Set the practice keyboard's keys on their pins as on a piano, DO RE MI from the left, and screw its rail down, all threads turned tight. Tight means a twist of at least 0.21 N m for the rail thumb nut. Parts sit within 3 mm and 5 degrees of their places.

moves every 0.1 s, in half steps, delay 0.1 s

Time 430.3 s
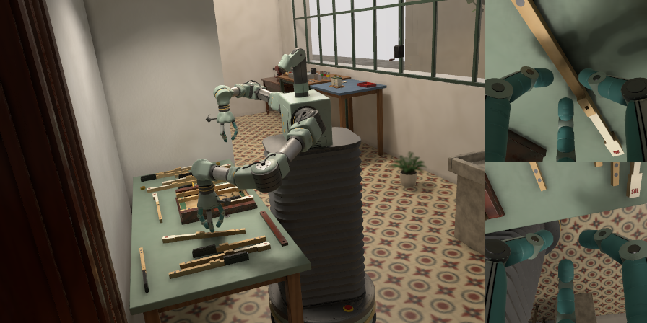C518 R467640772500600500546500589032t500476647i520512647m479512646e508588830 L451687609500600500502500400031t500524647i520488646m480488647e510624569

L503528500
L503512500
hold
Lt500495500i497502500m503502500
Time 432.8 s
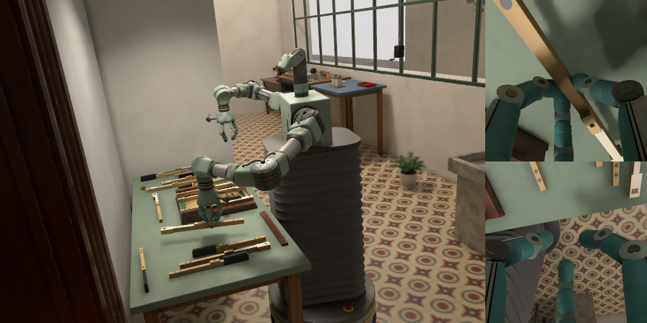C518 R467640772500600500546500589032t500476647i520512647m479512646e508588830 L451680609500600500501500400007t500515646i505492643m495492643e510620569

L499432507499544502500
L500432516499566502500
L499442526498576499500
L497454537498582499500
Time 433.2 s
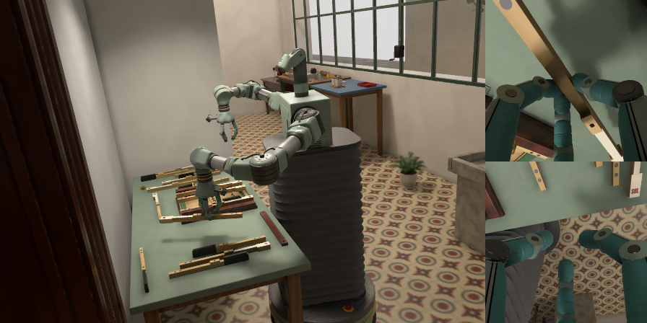C518 R467640772500600500546500589032t500476647i520512647m479512646e508588830 L451670610500600500476500403007t500515646i505492643m495492643e508613568

L495468546498582499500
L496478551499582502500
L493486554499582502500
L495490556499582502500
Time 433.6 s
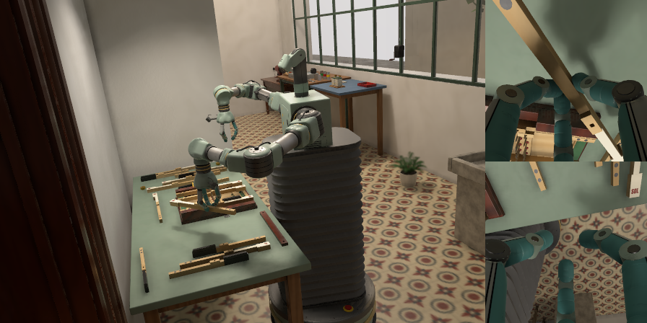C518 R467640772500600500546500589032t500476647i520512647m479512646e508588830 L450665616500600499440499420007t500515646i505492643m495492643e504609571

L493494557499582502500
L495496556499582502500
L495496556499580502500
L495498556499580502500
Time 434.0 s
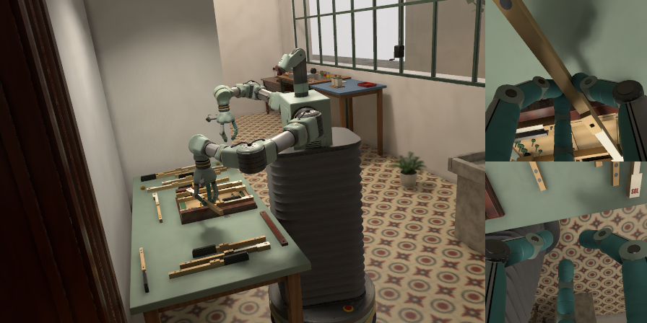C518 R467640772500600500546500589032t500476647i520512647m479512646e508588830 L449664625499600498410498456007t500515646i505492643m495492643e498606575

L495498556499580502500
L495498556500582500500
L495496556500582500500
L495496556502582501500
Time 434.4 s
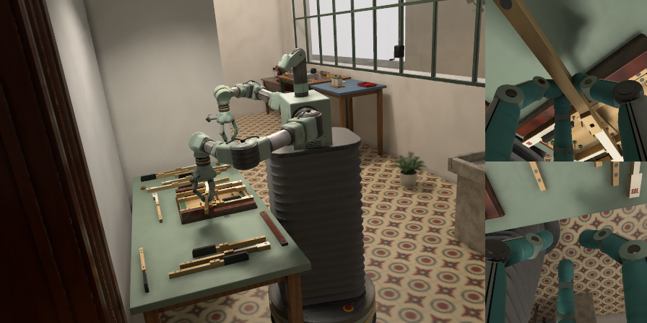C518 R467640773500600500546500589032t500476647i520512647m479512646e508588830 L447664635497600498400497500007t500515646i505492643m495492643e493604580

L493496554500582503500
L495498556500582503500
L495496556500582503500
L495498556502582501500
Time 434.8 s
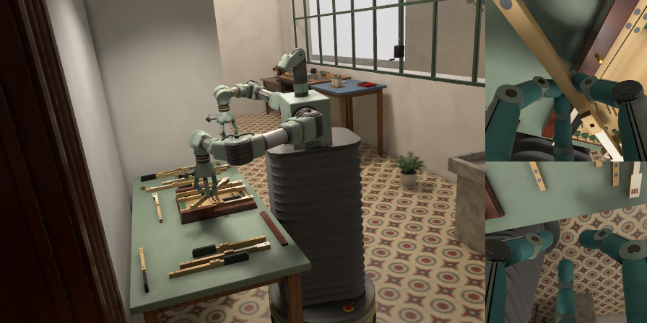C518 R467640773500600500546500589032t500476647i520512647m479512646e508588830 L446664644496600500411497545007t500515646i505492643m495492643e488602586

L495498556502582501500
L493500554502582501500
L492502556502580501500
L492516556502572501500
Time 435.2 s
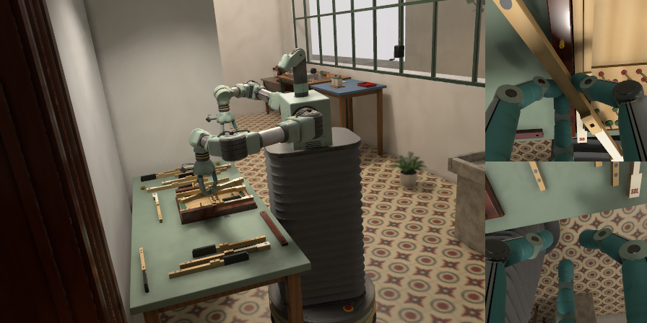C518 R467640773500600500546500589032t500476647i520512647m479512646e508588830 L445664653496600502440496580007t500515646i505492643m495492643e484600592

L496538554502558501500
L496550541502538501500
L499548526502520501500
L501534508
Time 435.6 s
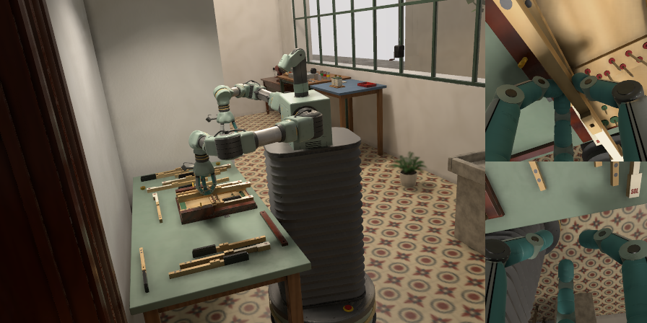C518 R467640773500600500546500589032t500476647i520512647m479512646e508588830 L443669662497600504472496596007t500515646i505492643m495492643e480601599

L503518500
hold
L504500498500500500500
hold
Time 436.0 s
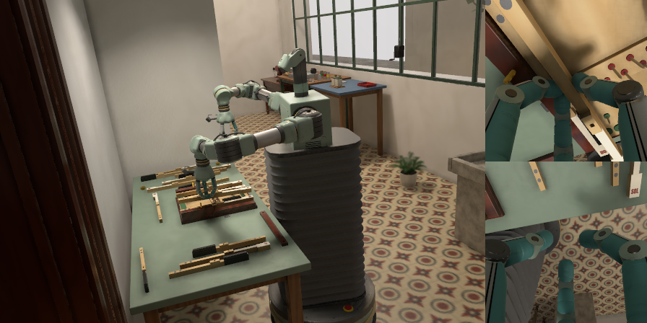C518 R467640773500600500546500589032t500476647i520512647m479512646e508588830 L443674664496600504475495597007t500515646i505492643m495492643e479604600

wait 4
L503498497
hold
hold
L501498496
L501500496500502500500
L501502496
L503506497
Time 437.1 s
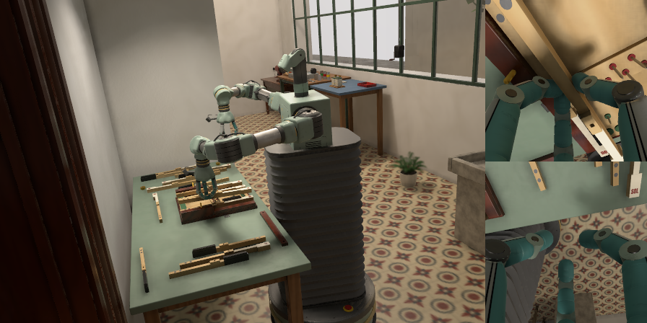C518 R467640773500600500546500589032t500476647i520512647m479512646e508588830 L443674663497600504475495597007t500515646i505492643m495492643e479604600

L501508498
L501510498
L501510498500500503500
L501510498
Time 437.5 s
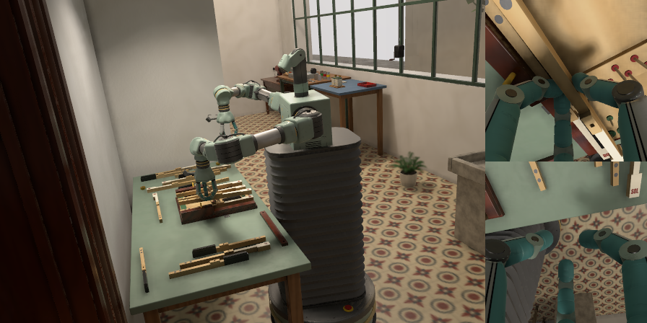C518 R467640773500600500546500589032t500476647i520512647m479512646e508588830 L443676663497600504476495597007t500515646i505492643m495492643e479605600

L503512497
L503512497
L503512497
L503510500
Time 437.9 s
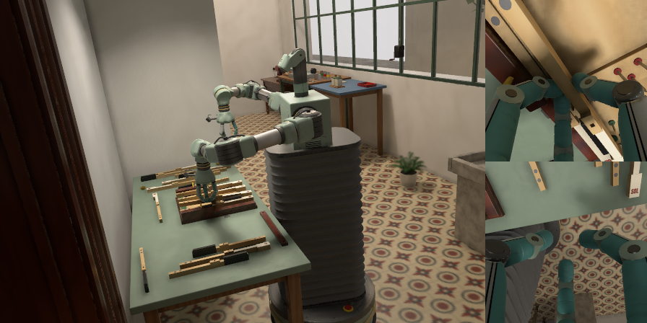C518 R467640773500600500546500589032t500476647i520512647m479512646e508588830 L443678663496600504476495597007t500515646i505492643m495492643e479607600

L503508500499500502500
L503508500
hold
hold
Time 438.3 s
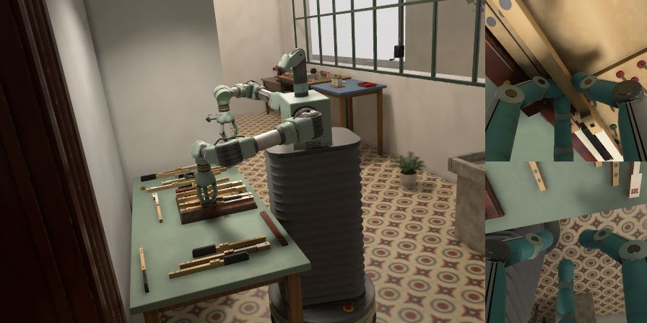C518 R467640773500600500546500589032t500476647i520512647m479512646e508588830 L443680663495600503476496597007t500515646i505492643m495492643e479608600

hold
Lt500484491i487511490m513511490
Lt500494497i495504497m504504497
Lt500501500i501500500m499500500
L503500497502500501500t500502500i502499500m498499500
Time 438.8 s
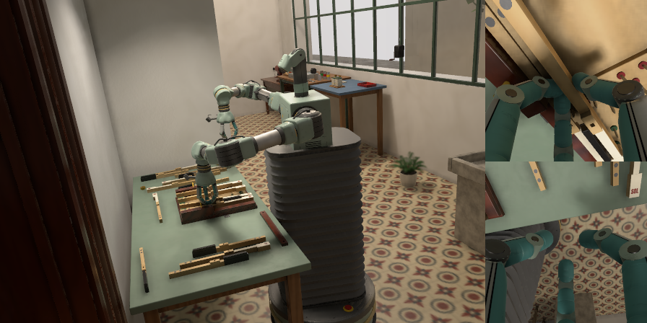C518 R467640773500600500546500589032t500476647i520512647m479512646e508588830 L443680663495600503476496597008t500515646i506492643m495492643e479608600

Lt500502500i503498500m497498500
Lt500503500i503498500m496498501
Lt500502499
Li501499500m495497501
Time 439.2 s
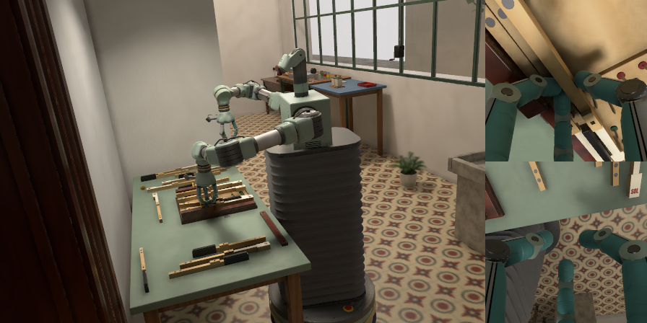C518 R467640773500600500546500589032t500476647i520512647m479512646e508588830 L443681663495600504476495597013t500519647i509490643m494491642e479608600

Lm495497502
Lm494497502
Lm494497503
Lm494496503
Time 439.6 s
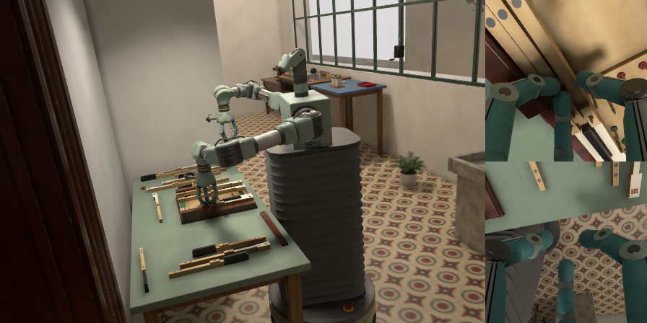C518 R467640773500600500546500589032t500476647i520512647m479512646e508588830 L443681663495600504476495597015t500520646i510489643m493491641e479608600

Lm494496503
Lm493496503
hold
Lm493496504
Lm493496504
L504488498t500503501i506498502m485494506
L504466498i509499503m482494506
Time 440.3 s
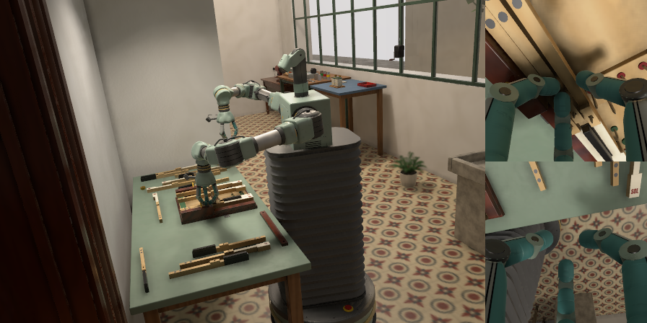C518 R467640773500600500546500589032t500476647i520512647m479512646e508588830 L442680663495600504476495597016t500520646i510489643m491490642e479608600

L508438488500492500500t500503501i509499503m479493506
L515412473500478500500m480495505
L520412452500456500500i504499501m493500501
L526434433500432500500m505503499
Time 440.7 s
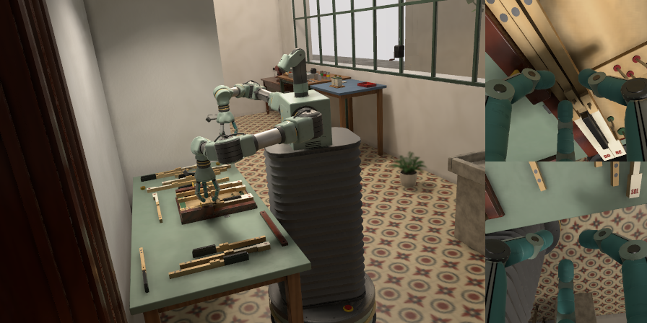C518 R467640773500600500546500589032t500476647i520512647m479512646e508588830 L443673661495600503472495596035t500523647i518488646m472484649e480603598

L530464418500414497500m509504498
L530482412500406497500
L530492412500404497500
L531498414500404497500m502501499
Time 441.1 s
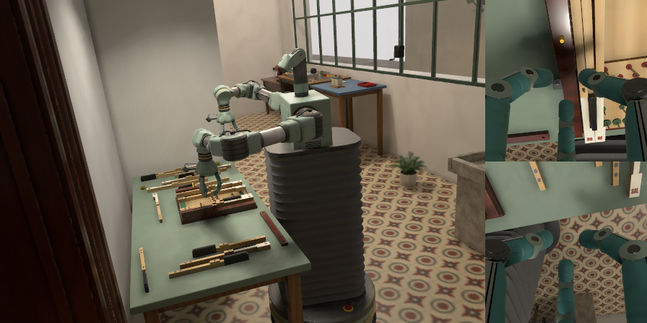C518 R467640773500600500546500589032t500476647i520512647m479512646e508588830 L447665650494600501436495576033t500524647i520488646m477487647e486600589

L533500415500402497500
L533500415500402497500
L533500415501402498500
L531500414501402498500
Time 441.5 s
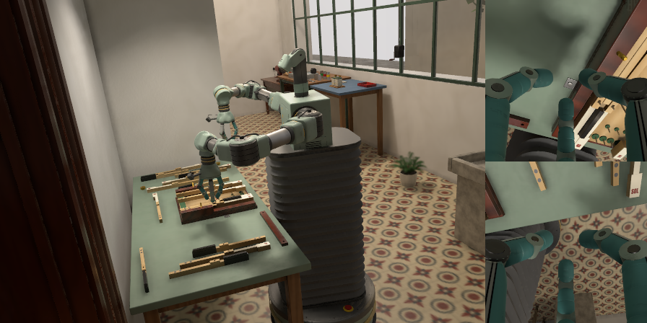C518 R467640773500600500546500589032t500476647i520512647m479512646e508588830 L452665636496600498405497531032t500524647i520488646m479488647e495602579

L533500412501402498500
L531500414501404498500
L531500414501404498500
L531500414501404498500
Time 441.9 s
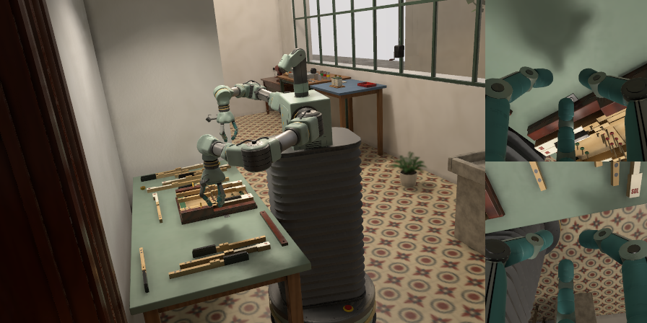C518 R467640772500600500546500589032t500476647i520512647m479512646e508588830 L457665622498600498403497477032t500524647i520488646m479488647e505605570

L531500414501402498500
L531500414500402500500
L531500414502402501500
L533502415502404501500
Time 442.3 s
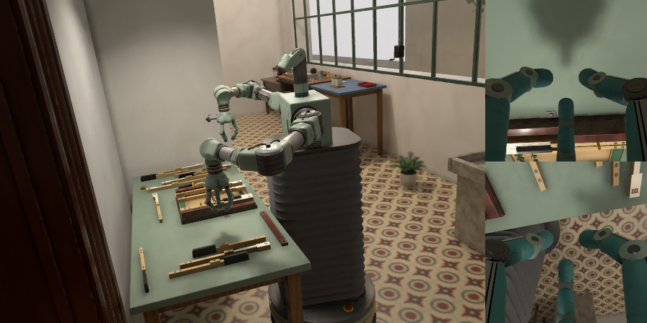C518 R467640772500600500546500589032t500476647i520512647m479512646e508588830 L462665608500600498429499430032t500524647i520488646m479488647e516607563

L531504414502404501500
L531510417503404500500
L531520417503406500500
L530536418502410501500
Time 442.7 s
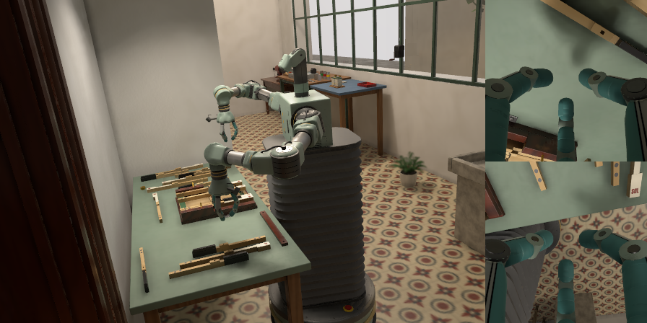C518 R467639772500600500546500589032t500476647i520512647m479512646e508588830 L467666594500600499476499403032t500524647i520488646m479488647e527608557

L525546430500426500500
L519550453500452500500
L511538475500476500500
L506522492
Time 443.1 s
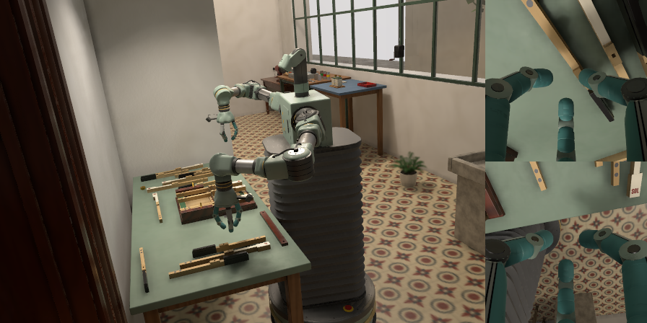C518 R467639772500600500546500589032t500476647i520512647m479512646e508588830 L471673582500600500520500402032t500524647i520488646m479488647e536610555

hold
L502500501
L502498501
hold
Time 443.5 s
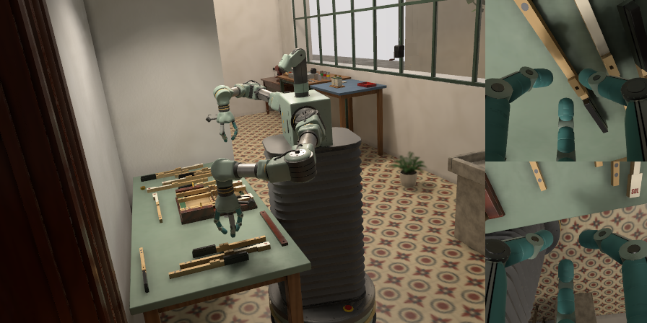C518 R467640772500600500546500589032t500476647i520512647m479512646e508588830 L472676581500600500523500403032t500524647i520488646m479488647e537611554

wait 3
L502498504
hold
hold
L502496501
hold
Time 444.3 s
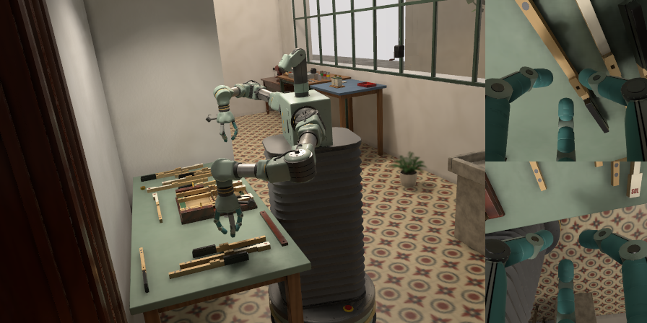C518 R467639772500600500546500589032t500476647i520512647m479512646e508588830 L472676581500600500523500403032t500524647i520488646m479488647e537611555

hold
L500512503500498500500
L499530507
L499556507
L499568507499498502500
L500564503
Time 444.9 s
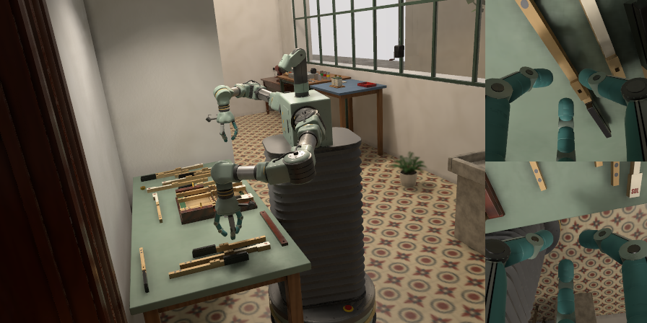C518 R467639772500600500546500589032t500476647i520512647m479512646e508588830 L471682582500600500524500403032t500524647i520488646m479488647e535614555

L502548501
L502528501
hold
hold
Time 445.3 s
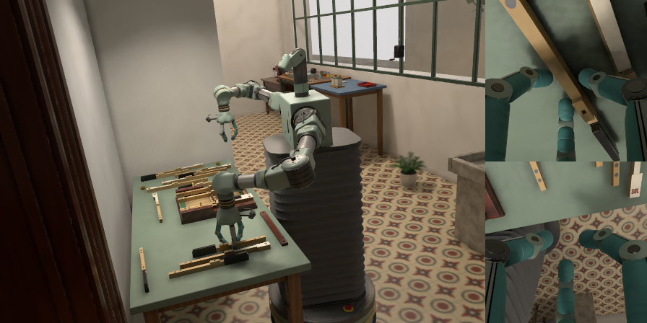C518 R467639772500600500546500589032t500476647i520512647m479512646e508588830 L471690582500600500525500403032t500524647i520488646m479488647e535617556

Lt500495500i497502500m503502500
Lt500489500i490506500m510506500
Lt500492497i491506496m509505496
Lt500497500i498501500m502501500
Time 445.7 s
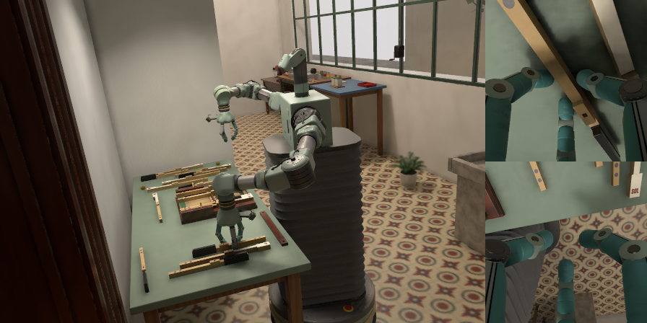C518 R467639772500600500546500589032t500476647i520512647m479512646e508588830 L471690582500600500525500403025t500519647i518489647m482490647e535617556

Lt500498499i500501500m503502500
Lt500487495i489508495m511508495
Lt500477487i475516483m525516483
Lt500471481i469519474m530519474
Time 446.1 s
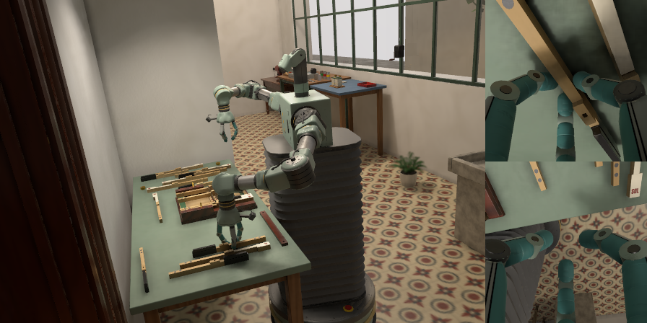C518 R467639772500600500546500589032t500476647i520512647m479512646e508588830 L471690582500600500525500403015t500516647i513492646m488492646e535617556

L503494500t500474484i477517480m523517480
L503478500t500475486i480516483m520516483
L502458501t500477487i481516484m519516484
L502442501i482515485m518515484
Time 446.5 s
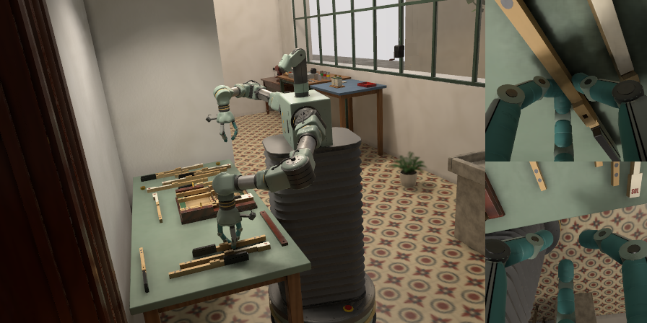C518 R467640772500600500546500589032t500476647i520512647m479512646e508588830 L471689582500600500525500403006t500514646i505492643m495492643e535616556

L502440501t500478487m518515485
L502454501t500478488i483514486m517514486
Lt500479488
Li484514487m516514487
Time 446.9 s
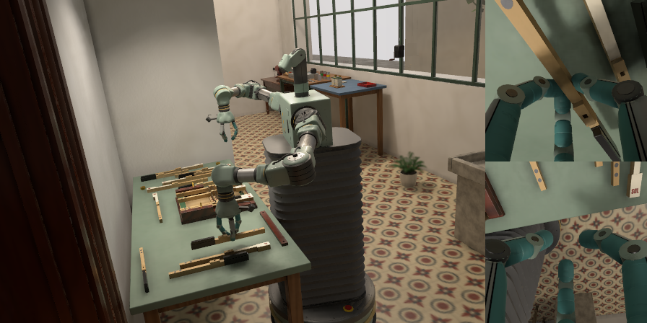C518 R467639772500600500546500589032t500476647i520512647m479512646e508588830 L471681582499600500525500403006t500515646i505492643m495492643e536614555

Lt500479489
Lt500480489
Li485514488
L503484500i485513488m515513488
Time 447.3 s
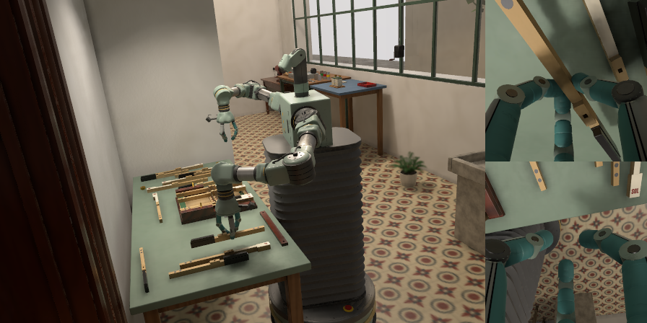C518 R467640772500600500546500589032t500476647i520512647m479512646e508588830 L471680582500600500525500403007t500515646i505492643m495492643e536613555

L503462500500502500500
L499434507500516500500
L495414522498538499500
L489416541498560499500
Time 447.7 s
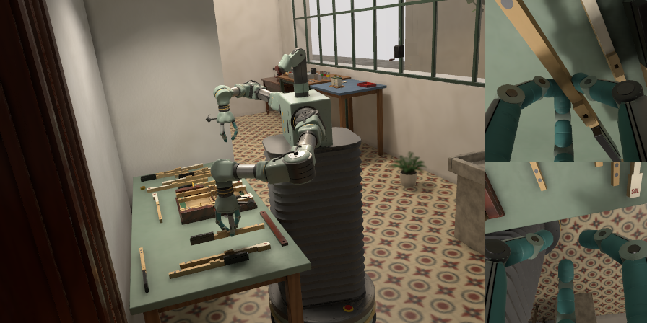C518 R467639772500600500546500589032t500476647i520512647m479512646e508588830 L471676582500600500523500403007t500515646i505492643m494492643e536612555

L483434557498576499500
L480460570498582499500i486513489
L478480576498584499500t500481490
L477492577498584499500
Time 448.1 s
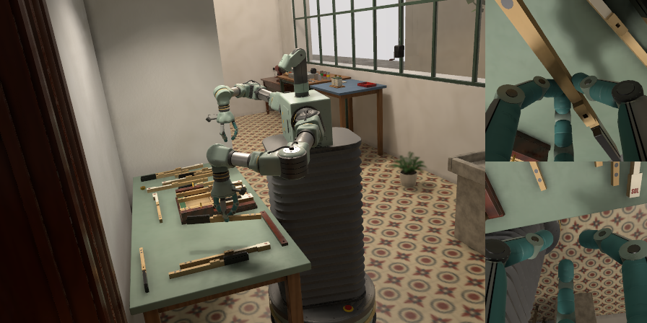C518 R467639772500600500546500589032t500476647i520512647m479512646e508588830 L468665590500600499486499401007t500515646i505492643m495492643e530608556

L477494577497584500500m514513489
L477496577499584502500
L477496577499584502500
L477498577499584502500
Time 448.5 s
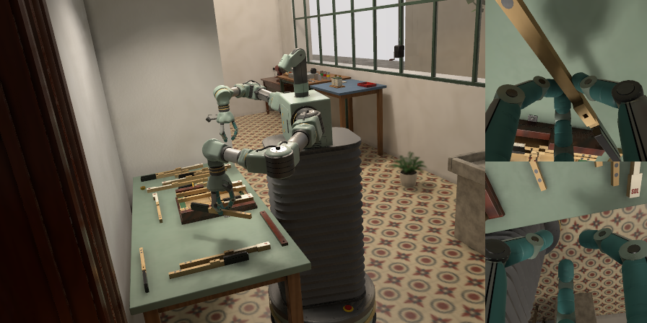C518 R467640772500600500546500589032t500476647i520512647m479512646e508588830 L464664603500600498442498419007t500515646i505492643m494492643e520608561

L477498577499584502500
L477498577499584502500
L477496577499584502500
L477496577499584502500
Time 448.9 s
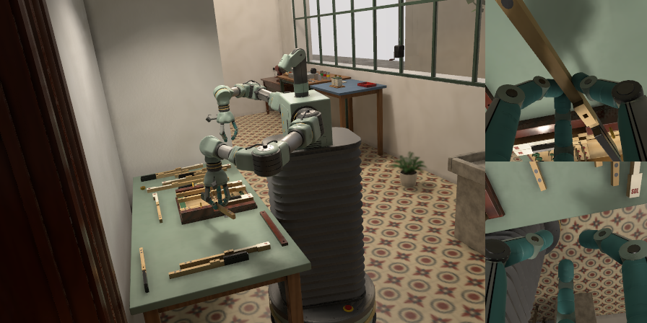C518 R467640772500600500546500589032t500476647i520512647m479512646e508588830 L460664615498600498411497454007t500515646i505492643m494492643e510607566

L477496577499584502500
L477498577499582502500
L478498576499582502500
L477496577500584503500
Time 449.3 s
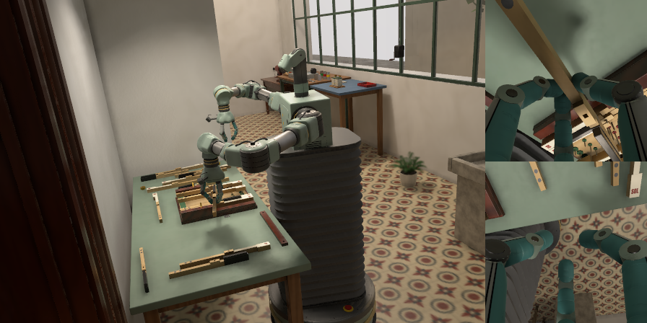C518 R467640772500600500546500589032t500476647i520512647m479512646e508588830 L456664628496600498400496500007t500515646i505492643m494492643e501605573

L476496574500584503500
L477496577502584501500
L478498576502584501500
L476498574502584501500i487512489
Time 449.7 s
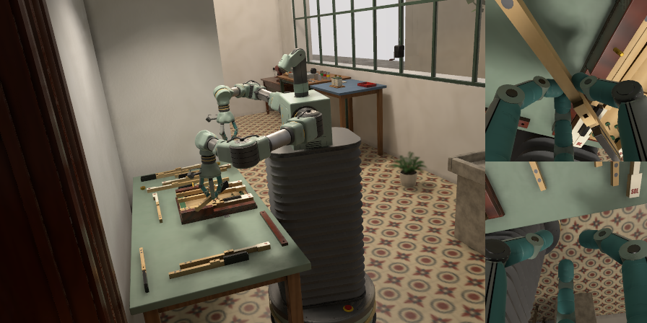C518 R467640773500600500546500589032t500476647i520512647m479512646e508588830 L451664642495600500414496551007t500515646i505492643m494492643e490603583

L476498574500584503500
L474498577500584503500
L474502583502584504500
L475516581502574501500
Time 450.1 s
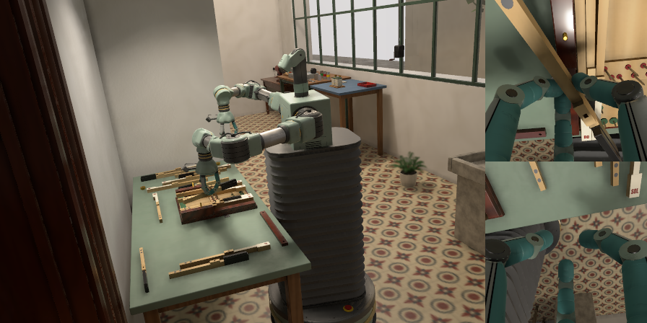C518 R467640773500600500546500589032t500476647i520512647m479512646e508588830 L447664653495600502442495581007t500515646i506492643m494492643e485601590

L478538573502554501500
L483552554502532501500
L493552530
L499536510
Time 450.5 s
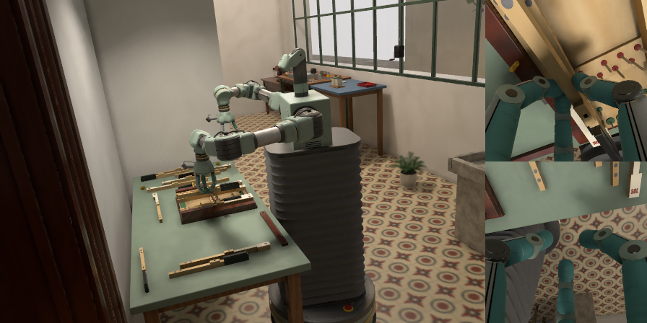C518 R467640773500600500546500589032t500476647i520512647m479512646e508588830 L443669665496600505473494596007t500515646i506492643m494492643e479603601

L503518500
hold
L501500498500500500500
hold
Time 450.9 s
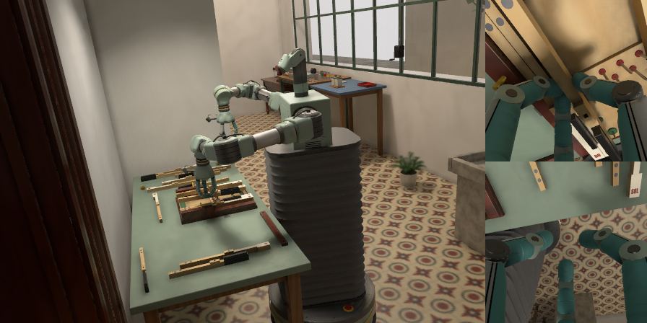C518 R467640773500600500546500589032t500476647i520512647m479512646e508588830 L442674667495600505475494597007t500515646i506492643m494492643e478606602

hold
L503498497
L503500497501502498500
L504502495
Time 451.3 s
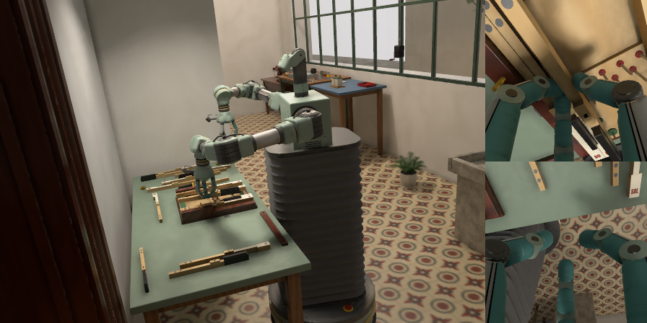C518 R467640773500600500546500589032t500476647i520512647m479512646e508588830 L442674667495600505475494597007t500515646i506492643m494492643e478606603

L503506497
L503508497502500501500
L501510498500500503500
L503510500
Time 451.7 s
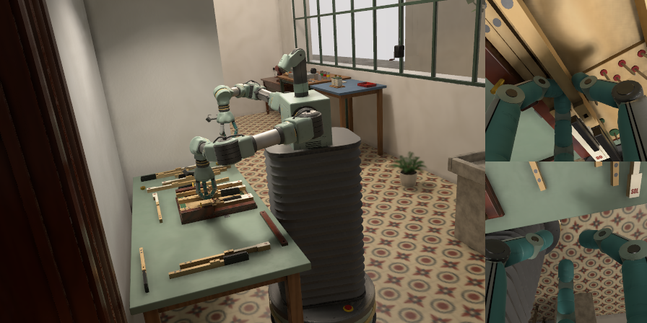C518 R467640773500600500546500589032t500476647i520512647m479512646e508588830 L442676667496600506476494597007t500515646i506492643m494492643e478607602

L503510500499500504500
L503512500499500504500
L503512497499500504500
L503510497
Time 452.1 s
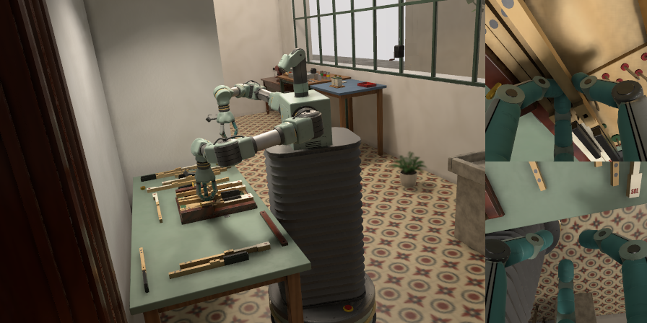C518 R467640773500600500546500589032t500476647i520512647m479512646e508588830 L442678667494600505476494597007t500515646i506492643m494492643e478608602

L503510497500500503500
L501508498
L501508498
hold
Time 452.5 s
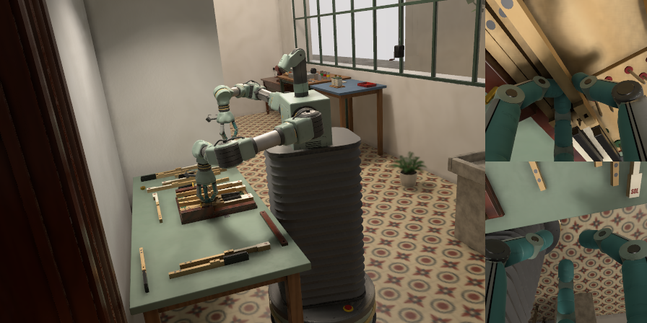C518 R467640773500600500546500589032t500476647i520512647m479512646e508588830 L442680667493600505476493597007t500515646i506492643m494492643e478610602

hold
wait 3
L504500498t500483491i488511491m512511491
Lt500492495i497505497m503505497
Lt500503499i508499502m492499502
